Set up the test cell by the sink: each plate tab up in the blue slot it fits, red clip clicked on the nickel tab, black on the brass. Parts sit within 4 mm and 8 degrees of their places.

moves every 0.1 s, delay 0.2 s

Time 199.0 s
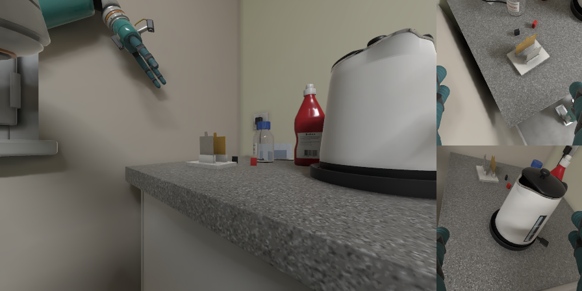C500 R574461264464541584578464551126t500425646i512574647m488574647e614501180 L456449363558578525528510404126t500575645i512426647m488426647e390459309 E548500

hold
B501500495
B503498483
B506496467
B509495453
B511494441
B512493434
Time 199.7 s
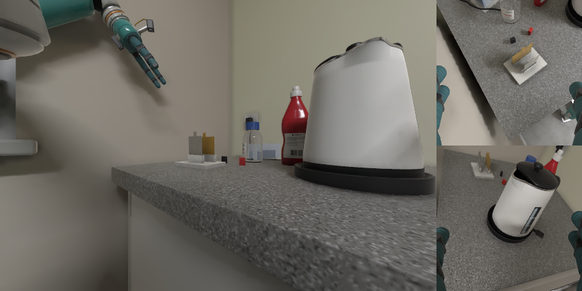C500 R574461264464541584578464551126t500425646i512574647m488574647e614501181 L456449363558578525528510404126t500575645i512426647m488426647e390459309 E548500

B513492431
B512492432
B511493438
B509494448
B507496461
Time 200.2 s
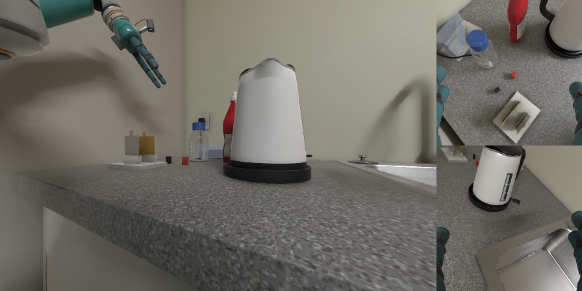C500 R574461264464541584578464551126t500425646i512574647m488574647e614501180 L456449363558578525528510404126t500575645i512426647m488426647e389459309 E548500

B504498477
hold
hold
hold
hold
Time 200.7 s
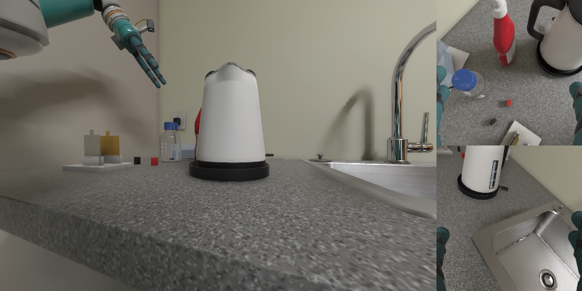C500 R574461264464541584578464551126t500425646i512574647m488574647e614501180 L456449363558578525528510404126t500575645i512426647m488426647e390459309 E548500

hold
hold
hold
hold
R499494499e500490491 L499495499e497490492
R498484498501500499500e499475481 L498485498501500499500e493474483
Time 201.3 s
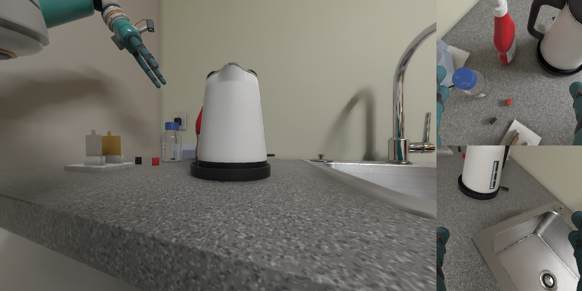C500 R574461264464541584578464551126t500425646i512574647m488574647e614501180 L456449363558578525528510404126t500575645i512426647m488426647e390459309 E548500

R498475497e496463476 L496476497e491463480
R498472498501500499500e494461478 L496472497501500499500e492460483
R498472499e492463482 L498473498e493462487
R500478500e490470485 L500478500e493466491
R501484501e488475485 L502483502e493467493
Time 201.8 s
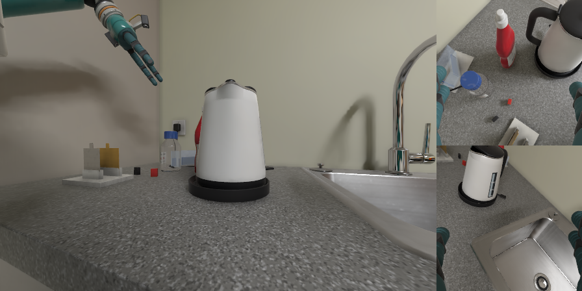C500 R572459262464540584577461551126t500425646i512574647m488574647e611494170 L454448360559577526528511405126t500575645i512426647m488426647e385453300 E548500

R503493502499500501500e486482485 L504491503499500501500e493469494
R504502503498500502500e490492490 L505500504498500502500e497478497
R504506503e496499496 L504504503e500490499
hold
hold
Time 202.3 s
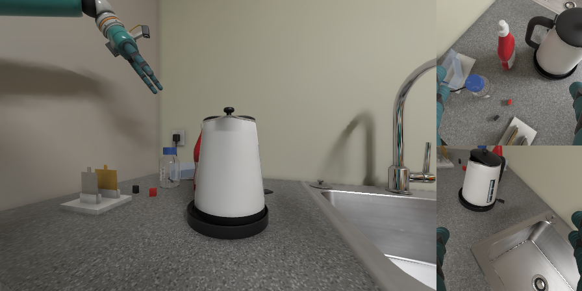C500 R573468262463541583578464552126t500425646i512574647m488574647e605498163 L455457361557578524527509404126t500575645i512426647m488426647e382451298 E548500

L498497499
E487500
hold
hold
hold
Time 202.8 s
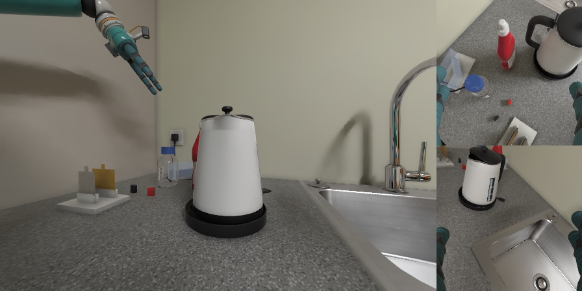C500 R572467265461541582576464554126t500425646i512574647m488574647e608498167 L451456360557578526530510405126t500575645i512426647m488426647e380451294 E547500

hold
hold
L500499499500495500500t500496500i500504500m500504500
L500499499500491500500t500488500i500512500m500512500
L500498499500486500500t500488500i500512500m500512500
L500499498500483501500t500490500i500511500m500511500
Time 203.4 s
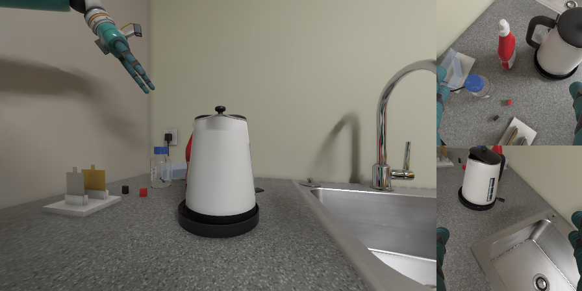C500 R571467266460541582575464555126t500425646i512574647m488574647e609498168 L449455359555578530536510407126t500573646i512428647m488428647e379450290 E546500

L500500498500481501500t500493500i500511500m500511500e499495490
L500500498500481500500t500494500i500511500m500511500e499500496
L500501498500481500500t500494500i500511500m500511500e499501499
L499501497500481500500t500494500i500511500m500511500e499501501
L499503497499481500500t500493500i500511500m500511500e500501503
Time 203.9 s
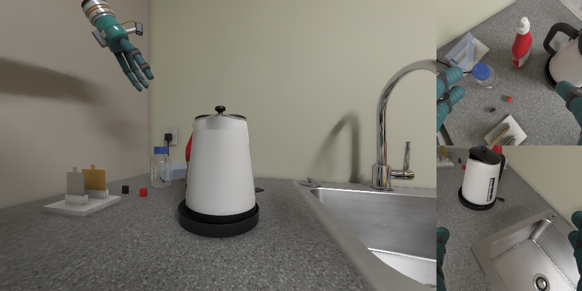C500 R571467266460541582575464555126t500425646i512574647m488574647e609497168 L449455359542579545564510424094t500558646i512447647m488447647e378448287 E546500

L498505497499481501500t500492500i500511500m500511500e502502506
L498506497499481501500t500492500i500511500m500511500e502500504
L498506497500481500500t500491500i500512500m500512500
L497507497500481500500t500491500i500512500m500512500
L496508496500481500500t500491500i500512500m500512500
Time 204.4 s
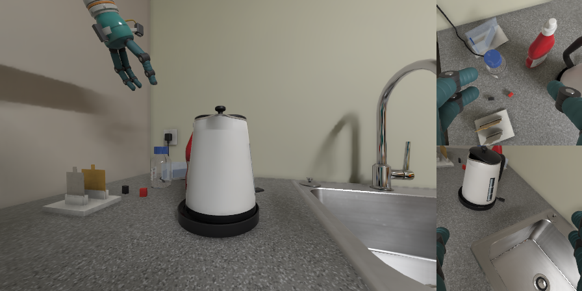C500 R571467266460541582575464555126t500425646i512574647m488574647e609497168 L447457357524579556586509450069t500548646i512462647m488462647e379448288 E546500

L496509496499481500500t500490500i500513500m500513500
L496510496499481500500t500488500i500506500m500506500
L496511496500481500500t500488500i500506500m500506500
L495512496500481500500t500487500i500504500m500504500
L494513496499481500500t500496499i500504499m500504499
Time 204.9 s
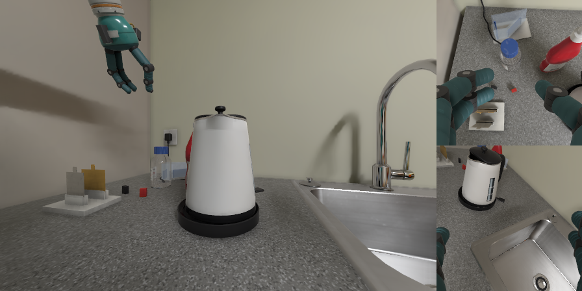C500 R571467265460541582575464555126t500425646i512574647m488574647e609497168 L445463355503580560598509483039t500533646i512477647m488477647e382443287 E546500

L494513496499482499500t500487496i500512497m500512497e505496506
L493514495500482499500t500497499i500502499m500502499
L493514495500481500500t500488497i500507498m500507498
L493515495500481500500t500501501i500495501m500495501
L493516495499481499500t500501501
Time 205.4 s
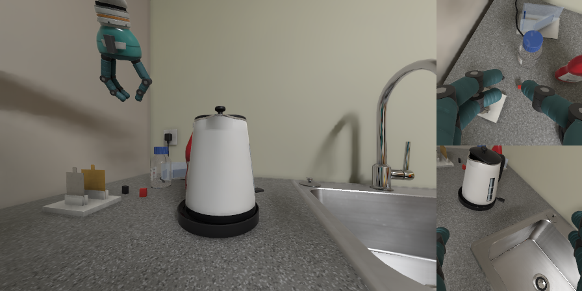C500 R571467265460541582575464555126t500425646i512574647m488574647e609497168 L441470353483580557598508518017t500520644i512485645m488485645e385440290 E546500

L492516495499481499500
L491517495499481500500e508493503
L490518494500481500500e508492501
R500500500 L490519494500481499500
L490518494500481499500
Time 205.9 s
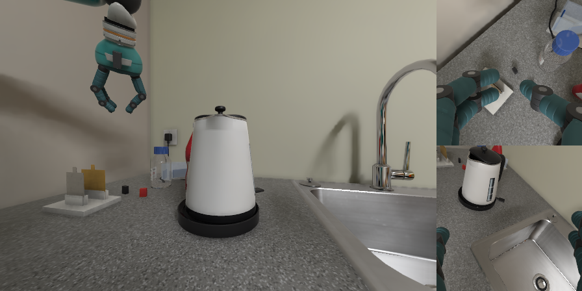C500 R571467266460541582575464555126t500425646i512574647m488574647e609497168 L436479350465581547586508551021t500520645i512481646m488481646e389436292 E546500

L490520494499481499500
L490520494500482499500
L489520494500482499500
L488520494500481499500
L488520494499481499500
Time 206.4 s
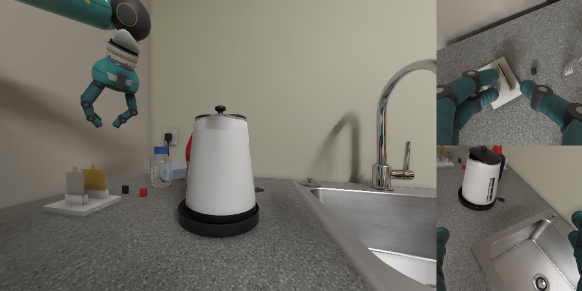C500 R571467266460541582575464555126t500425646i512574647m488574647e609497168 L430489346453582532563506577022t500520645i512481646m488481646e391435294 E546500

L488521493499481499500
L488521493500481499500
L487522493500481500500
L486521493500483500500
L489517495500487499500
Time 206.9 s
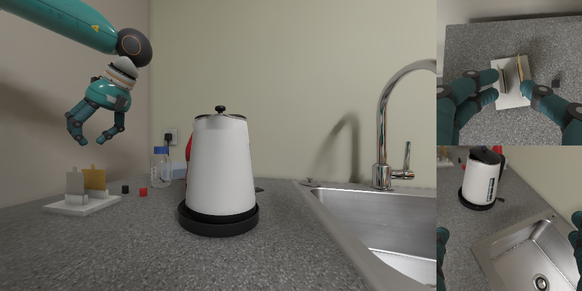C500 R571467266460541582575464555126t500425646i512574647m488574647e609497168 L424501343446583513532506594022t500520645i512481646m488481646e393436297 E546500

L493511496500491499500
L496506498500495500500
hold
hold
hold
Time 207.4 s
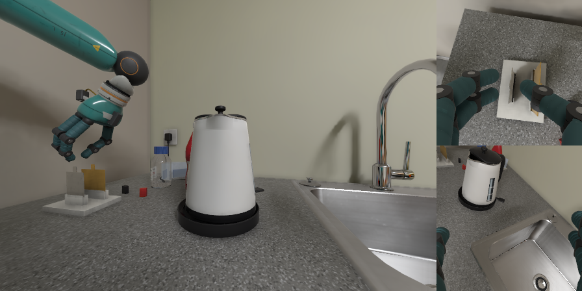C500 R571467266460541582575464555126t500425646i512574647m488574647e609497168 L419508340445583503514506599022t500520645i512481646m488481646e393435297 E546500

L501505499t500498500i500501500m500501500
L501511499500501499500t500489496i500508497m500508497
L501515499501501499500t500498500i500502500m500502500
L501515499501500499500t500488495i500510497m500510497
L500514499t500503503i500499502m500499502
L500513500t500496499i500503499m500503499
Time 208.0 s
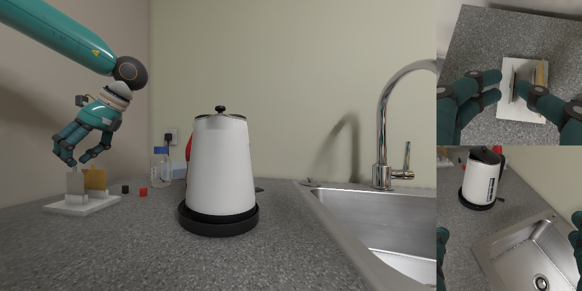C500 R571467266460541582575464555126t500425646i512574647m488574647e609497168 L420512340446584504515505599012t500514643i512485645m488485645e394436299 E546500

L500511501t500504503i500499502m500499502
L500509501t500498501i500502501m500502501
L500505500t500499502
Lt500497501i500504501m500504501
Lt500496500i500505500m500505500
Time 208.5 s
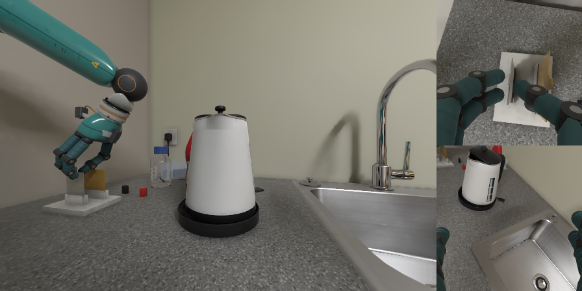C500 R571467266460541582575464555126t500425646i512574647m488574647e609497168 L420518340446584504515505599009t500513645i512487646m488487646e394438301 E546500

Lt500495500i500505500m500505500
Lt500495500i500506500m500506500
Lt500495498i500505498m500505498
Lt500484491i500513493m500513493
Lt500474483i500520488m500520488
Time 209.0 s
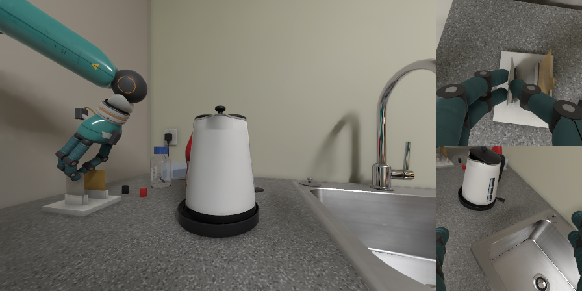C500 R571467266460541582575464555126t500425646i512574647m488574647e609497168 L420519340446584504515505599000t500508646i512493647m488493647e394438301 E546500

Lt500472481i500522487m500522487
Li500522488
Lm500522488
L500499500
L500492500
L500484500
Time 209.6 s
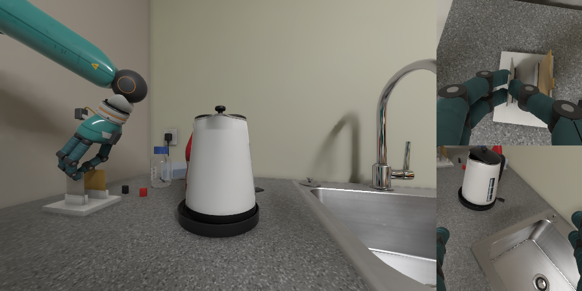C500 R571467266460541582575464555126t500425646i512574647m488574647e609497168 L420519340446584504515505599000t500506644i512494646m488494646e394438301 E546500

L500474499e496495489
L500468499
L500471499
L500479500
L500489500
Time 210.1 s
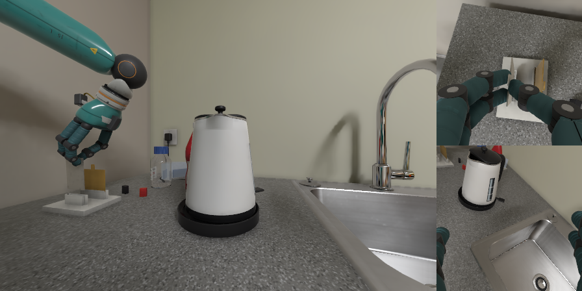C500 R571467266460541582575464555126t500425646i512574647m488574647e609497168 L420507340446584504515505599000t500506644i512494646m488494646e393435295 E546500

L500496500
hold
hold
L499495501500502500500
L497488502500505500500
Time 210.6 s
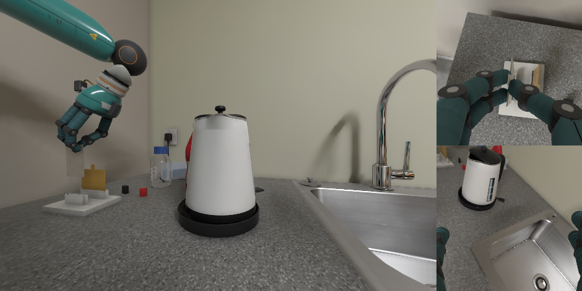C500 R571467266460541582575464555126t500425646i512574647m488574647e609497168 L420502340446584504515505599000t500506644i512494646m488494646e393434294 E546500

L496478506499510501500
L495472511498514501500
L496471519498516501500
L497473526499518502500
L500478534499518502500
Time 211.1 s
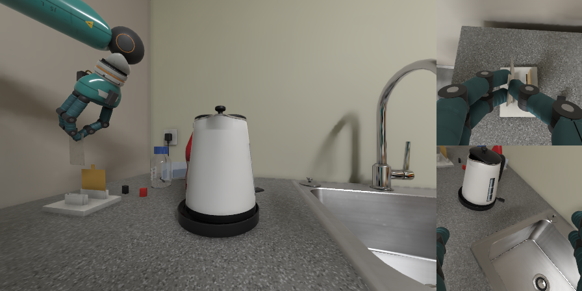C500 R571467266460541582575464555126t500425646i512574647m488574647e609497168 L418492343446584511531507595000t500506644i512494646m488494646e391433290 E546500

L501482539500518501500
L503487542500518501500
L506490544501519501500
L508495547501519501500
L509498548501518502500
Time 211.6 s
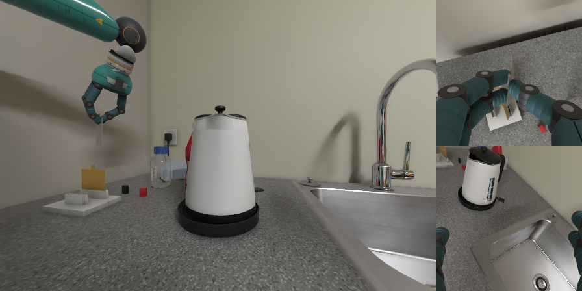C500 R571467266460541582575464555126t500425646i512574647m488574647e609497168 L418482363451583528560509579000t500506644i512494646m488494646e392437297 E546500

L511501547502518502500
L513504547503518501500
L515507546503518501500
L516511544503519501500
L518514543503519501500
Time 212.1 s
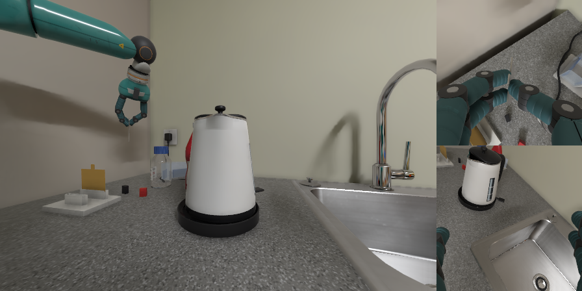C500 R571467266460541582575464555126t500425646i512574647m488574647e609497168 L424482389461581545583509556000t500506644i512494646m488494646e396447311 E546500

L519515540503518501500
L520518536503518501500
L520519533504518501500
L520521529504517501500
L519520524503516500500
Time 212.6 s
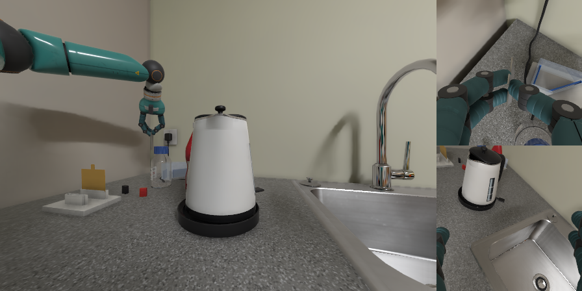C500 R571467266460541582575464555126t500425646i512574647m488574647e609497168 L434491411477578559596509525000t500506644i512494646m488494646e400461322 E546500

L514515517502512500500
L509509510502507500500
L504504504
L502502501501501500500
hold
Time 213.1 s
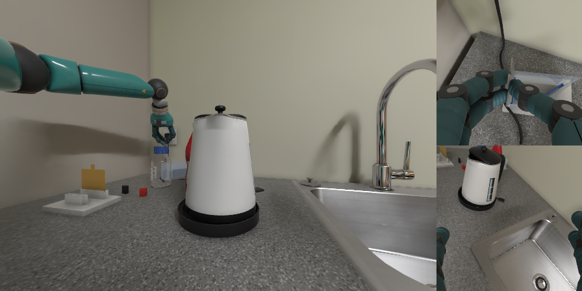C500 R571467266460541582575464555126t500425646i512574647m488574647e609497168 L442499421490575565599509505000t500506644i512494646m488494646e401466325 E546500

hold
L499505499499500501500
L498511499
L497518500
L496521500
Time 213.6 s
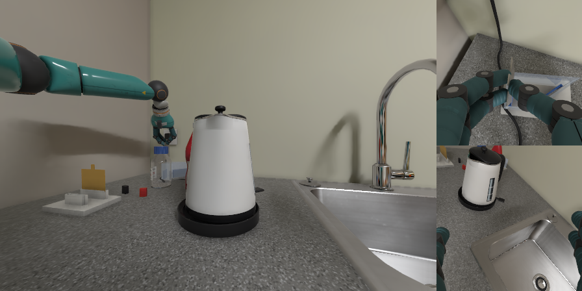C500 R571467266460541582575464555126t500425646i512574647m488574647e609497168 L442500421489575565599510504000t500506644i512494646m488494646e401466325 E546500

L497519500
L497514501
L498511501
L499509500
L500506498499499500500t500474483
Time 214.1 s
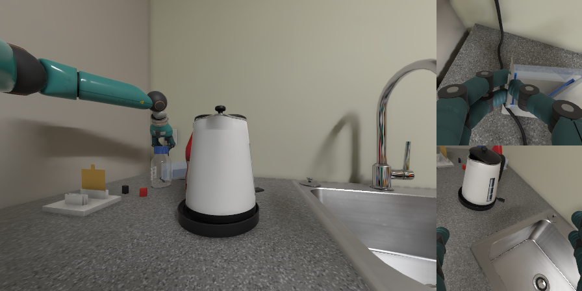C500 R571467266460541582575464555126t500425646i512574647m488574647e609497168 L441509421489575565599511504000t500506644i512494646m488494646e400466324 E546500

L500504498
L500502499499500500500
L500502500498500501500
L500502501497500500500
L500504502496500500500
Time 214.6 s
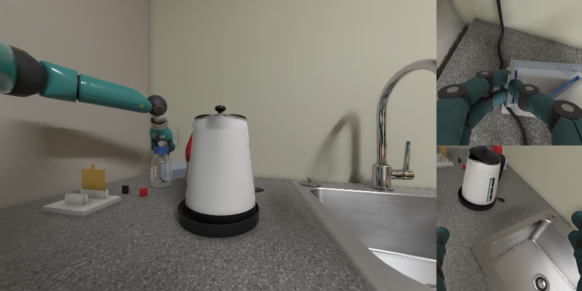C500 R571467266460541582575464555126t500425646i512574647m488574647e609497168 L440512421489576564599511505000t500506644i512494646m488494646e400468325 E546500

L499505505494500499500
Re500500499 L498507507491500498500e511511510
L499510505
L500510502
L500507500500500500500
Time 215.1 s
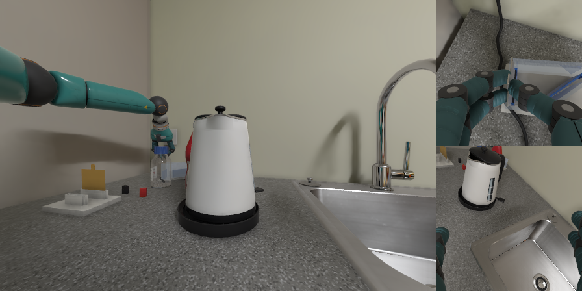C500 R571467266460541582575464555126t500425646i512574647m488574647e609497168 L440516423490583555600509504000t500506644i512494646m488494646e404472328 E546500

hold
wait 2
Lt500486493i500512495m500512495
Lt500501500i500501500m500501500
Lt500502500i500499500m500499500
Lt500502500i500497500m500497500
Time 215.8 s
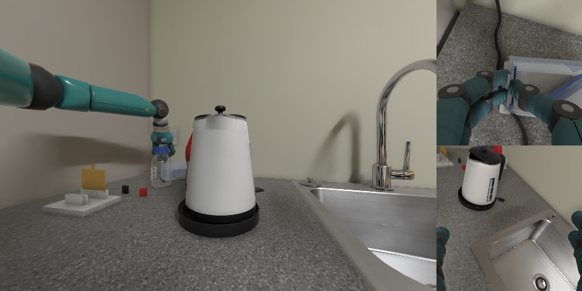C500 R571467266460541582575464555126t500425646i512574647m488574647e609497168 L440518423490583555600509503000t500507644i512494646m488494646e404473328 E546500

Lt500502499i500496499m500496499
Lt500504500i500494500m500494500
Lt500505500
Lt500504501
hold
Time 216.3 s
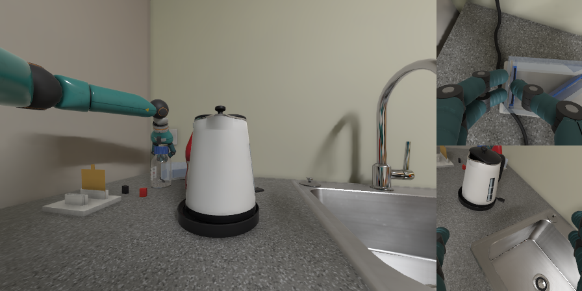C500 R571467266460541582575464555126t500425646i512574647m488574647e609497168 L440518423490583555600509503005t500511645i512489646m488489646e404473328 E546500

hold
L500496500t500501500m500499500
L500489500
L499482496500499500500
L496477489500496500500
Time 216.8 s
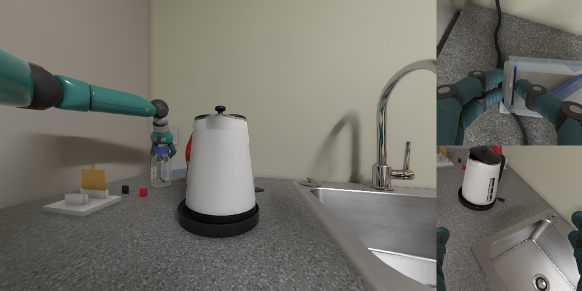C500 R571467266460541582575464555126t500425646i512574647m488574647e609497168 L440517423490583555600509503011t500515645i512487646m488486646e404473328 E546500

L491475479500491500500t500505500i500494500m500495500
L486478468500485500500
L484482462500482500500i500495500
L485485460500481500500
L487487460500481499500
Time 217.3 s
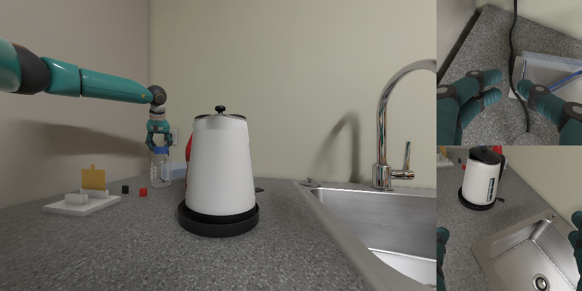C500 R571467266460541582575464555126t500425646i512574647m488574647e609497168 L435505412482583553598509520019t500519645i512482646m488482646e399460321 E546500

L488489460500481499500
L489491461500481500500
L490493462500481500500
L491496463499481499500
L492498465499481499500
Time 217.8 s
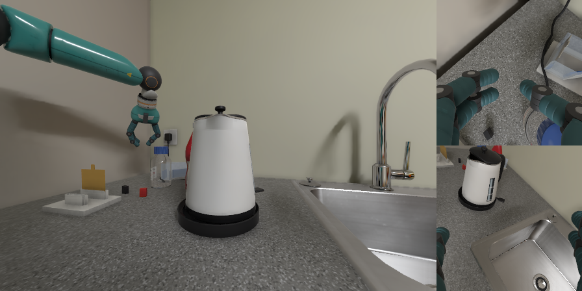C500 R571467266460541582575464555126t500425646i512574647m488574647e609497168 L428499391465582545585508552022t500520645i512481646m488481646e396446311 E546500

L494500466500480500500
L495502467500480500500
L495504469499481499500
L495506471499481499500
L496509472500481500500
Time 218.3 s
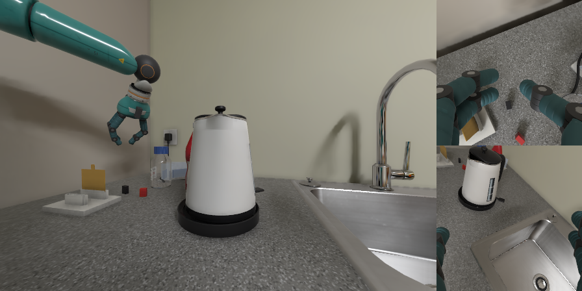C500 R571467266460541582575464555126t500425646i512574647m488574647e609497168 L425499372453583530561507579022t500520645i512481646m488481646e396440305 E546500

L497511473500481500500
L497512474499481500500
L497514476499481499500
L498514480499484499500
L498511486499488500500
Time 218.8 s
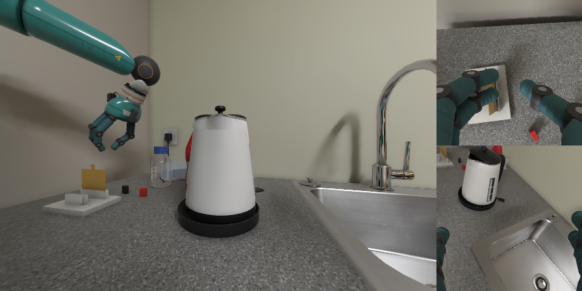C500 R571467266460541582575464555126t500425646i512574647m488574647e609497168 L422504357446583511531507595022t500520645i512481646m488481646e396439305 E546500

L499507492500492500500
hold
hold
hold
L500504498t500498500i500502500m500502500
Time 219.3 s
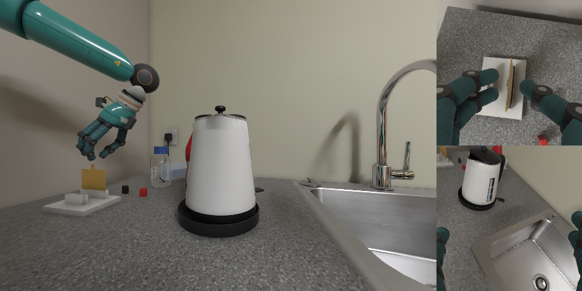C500 R571467266460541582575464555126t500425646i512574647m488574647e609497168 L422508351446584502515507599022t500520645i512481646m488481646e397439305 E546500

L500510497501500500500t500489496i500508497m500508497
L500513497502500500500t500497499i500503499m500503499
L500514498t500488496i500510497m500510497
L500513499501501499500t500501501i500500501m500500501
L500513500t500493498i500505499m500505499
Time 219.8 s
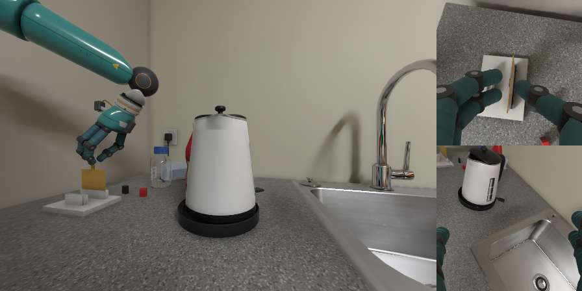C500 R571467266460541582575464555126t500425646i512574647m488574647e609497168 L422512350446584504515505599011t500514643i512486645m488486645e397439305 E546500

L500511500500500500500t500502503i500500502m500500502
L500509500i500501502m500501502
L500505500t500501503i500501502m500501502
Lt500497501i500503501m500503501
Lt500496500i500505500m500505500
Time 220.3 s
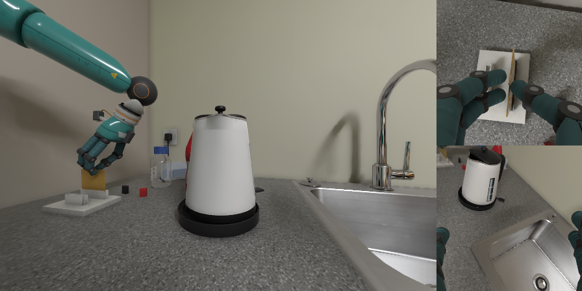C500 R571467266460541582575464555126t500425646i512574647m488574647e609497168 L422518350446584504515505599006t500512645i512489646m488489646e397441307 E546500

Lt500495500i500506500m500505500
Lt500496499i500504499m500503499
L500498500t500485492i500511494m500511494
L500492500t500475484i500519489m500519489e498500498
L500484500t500472481i500522487m500522487
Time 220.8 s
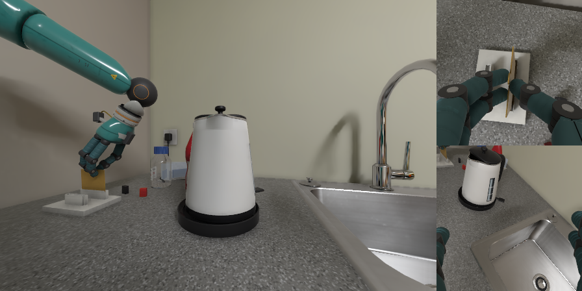C500 R571467266460541582575464555126t500425646i512574647m488574647e609497168 L422518350446584504515505599000t500508646i512493647m488493647e397441307 E546500

L500474500i500522488m500522488
L500467499
L500471499
L500479500t500474483
L500489500
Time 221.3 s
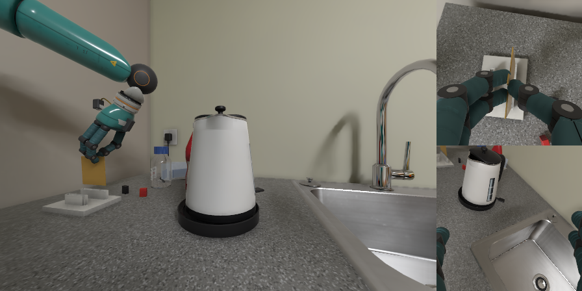C500 R571467266460541582575464555126t500425646i512574647m488574647e609497168 L422506350446584505515505599000t500506644i512494646m488494646e396437302 E546500

hold
L500500500
hold
L500500501
L500501504500503500500
L499502508500507501500
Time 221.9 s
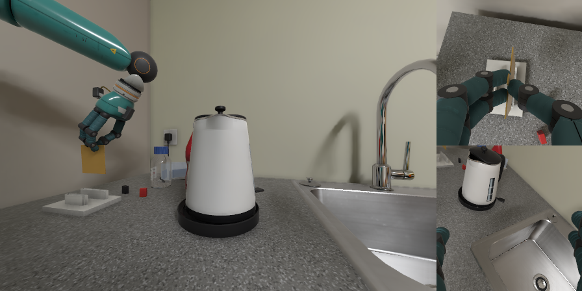C500 R571467266460541582575464555126t500425646i512574647m488574647e609497168 L422502350446584504515505599000t500506644i512494646m488494646e396437302 E546500

L499502514500512501500
L499502519500516501500
L499501520501518501500
L499500520501519501500
L500498519501518501500
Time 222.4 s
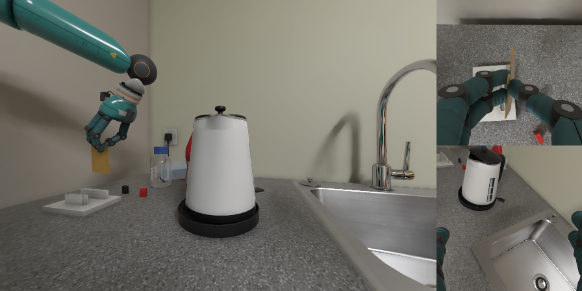C500 R571467266460541582575464555126t500425646i512574647m488574647e609497168 L421503358447583517538505593000t500506644i512494646m488494646e396437302 E546500

L500497519501518501500
L500495519501518501500
L500493519501518501500
L501492519501519501500
L502492518501519501500
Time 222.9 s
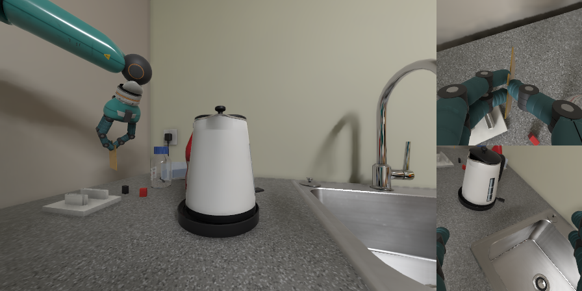C500 R571467266460541582575464555126t500425646i512574647m488574647e609497168 L421501369454582535566505575000t500506644i512494646m488494646e394436299 E546500

L503491518501518500500
L503491518501518500500
L504491518501518500500
L505492517501518501500
L506491517501518501500
